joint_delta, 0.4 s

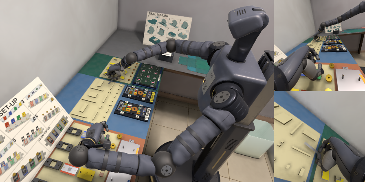R joints 70 34 -82 82 40 -62 62, 672 -169 9, 4 0 -100, 100 -6 4, 0, tips 18 36 106, 19 55 108, 7 44 65, -10 41 59, -22 41 53. L joints 40 37 -9 58 102 -106 -54, 520 309 69, -34 -53 -78, -43 82 -38, 4, tips 18 -34 107, 18 -61 108, 6 -43 73, -10 -40 66, -21 -39 59. Torso joints 642. Base. Camera 330 800 790, 13 -75 -65, -96 -25 10

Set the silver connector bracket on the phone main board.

R515485490615480407568500t500503498i500497498m500501499r500501499l500500500 Lt500500500i500500500m500499499r500500500l500500500
